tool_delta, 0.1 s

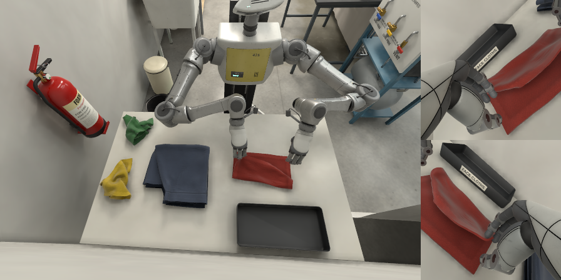R 104 841 409, 0 100 -4, 7 -4 -100, 30, tips 15 27 134, 25 74 135, 6 74 135, -11 74 131. L 333 842 379, -1 100 -3, 30 4 95, 30, tips 15 -27 134, 25 -74 135, 6 -73 135, -11 -74 132. Base. Camera 919, -4 87 49, 100 4 0

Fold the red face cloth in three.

R500500500500500500499t500500500i500499500m501500500r500500500 L501500500500500500499t500500500i500500500r500500500 B500500500
